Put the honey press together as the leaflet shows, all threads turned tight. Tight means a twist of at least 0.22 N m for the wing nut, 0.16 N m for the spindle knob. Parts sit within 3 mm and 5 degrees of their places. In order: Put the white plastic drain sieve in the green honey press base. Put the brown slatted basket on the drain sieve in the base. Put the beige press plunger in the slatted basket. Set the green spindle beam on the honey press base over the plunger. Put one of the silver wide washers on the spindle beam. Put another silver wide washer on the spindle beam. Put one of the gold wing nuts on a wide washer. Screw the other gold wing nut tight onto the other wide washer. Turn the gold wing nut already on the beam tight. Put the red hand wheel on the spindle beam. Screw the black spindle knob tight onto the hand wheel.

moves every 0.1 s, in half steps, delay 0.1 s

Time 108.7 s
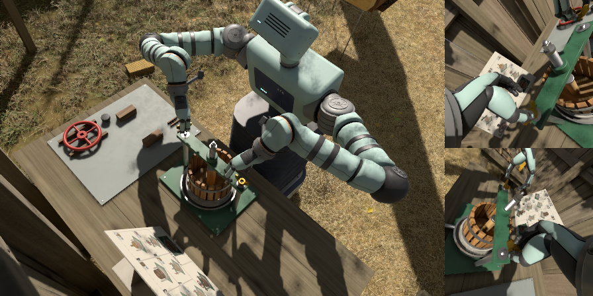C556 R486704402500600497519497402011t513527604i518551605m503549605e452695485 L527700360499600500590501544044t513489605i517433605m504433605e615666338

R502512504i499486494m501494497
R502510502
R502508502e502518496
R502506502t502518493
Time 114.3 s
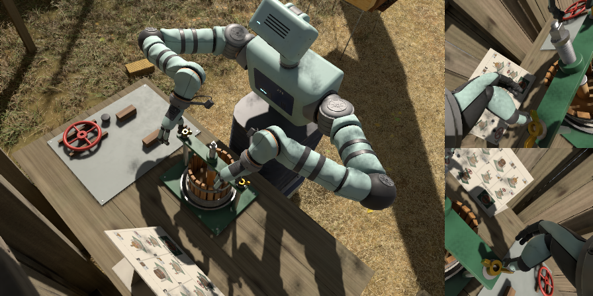C556 R476708397500600500437500423044t516511604i517567605m503567605e453681477 L520707356501600500590499544044t510489604i517433605m504433605e609671336

R537498524t496499500 L539498522t504500501
R545498503t497498501 L542498502
R538496482t499497501 L536498478t502503500
R525498465 L522498461
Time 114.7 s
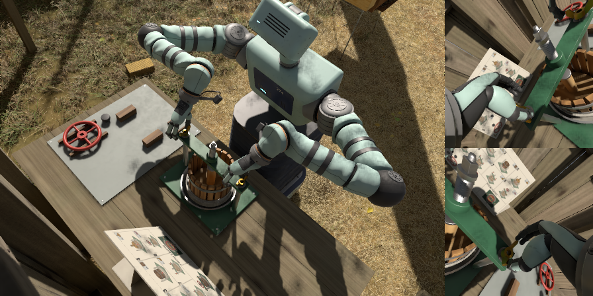C556 R484708400500600500437500422043t511512604i517567605m503567605e454678478 L527707359500600500590500544041t514486605i517433605m504433605e615669337

R502498460 L498498458t499503499
R482498464t503500500e503526476 L476498464t498502499
R466498479 L462498484t497501499
R456498501t502503500 L456498507
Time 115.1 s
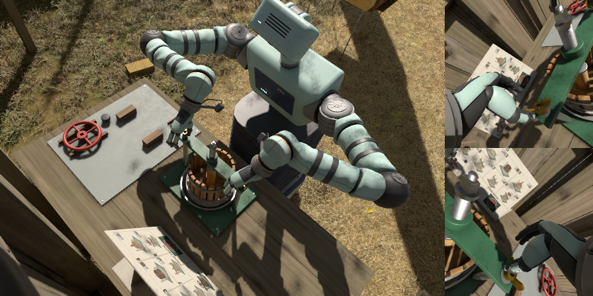C556 R483708392500600501437501422048t512507605i517567605m503567605e456679471 L525708351500600501590499544047t514492604i517433605m504433605e618671337

R462498524m500501500 L467496528t498497500
R476498537t499503500 L480496540t500496500
R489496527t498502500 L491496531e480492500
Lt503497500
